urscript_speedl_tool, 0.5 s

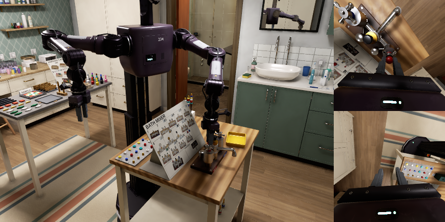R -405 504 1103, 0 100 0, 26 0 97, 36. L 210 649 1116, 0 100 0, 20 0 -98, 20. Base. Camera 814, 0 40 92, 100 1 0

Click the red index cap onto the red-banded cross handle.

speedl(in_tool([0.000, 0.000, 0.000, 0.00, 0.00, 0.00]), a=5) # right
rq_move(173) # right
speedl(in_tool([0.000, -0.001, 0.006, 0.00, 0.00, 0.00]), a=5) # left
rq_move(221) # left
set_base([0.000, 0.000, 0.000])
